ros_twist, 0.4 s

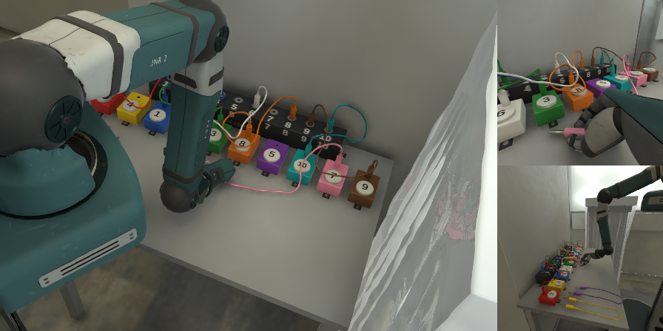R 467 232 733, 24 67 -71, 96 -29 5, 4, tips 16 33 123, 16 60 125, 6 44 67. Base. Camera -12 -411 1653, 46 48 -75, 79 -60 9

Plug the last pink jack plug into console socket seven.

twist: {linear: {x: -0.001, y: 0.000, z: -0.001}, angular: {x: 0.00, y: 0.00, z: 0.00}}
gripper: {position: 0.003}
thumb: {thumb_x: 0.000, thumb_y: 0.000, thumb_z: 0.000}
index: {index_x: 0.000, index_y: 0.000, index_z: 0.000}
middle: {middle_x: 0.000, middle_y: 0.000, middle_z: 0.000}
cmd_vel: {linear: {x: 0.000, y: 0.000}, angular: {z: 0.000}}
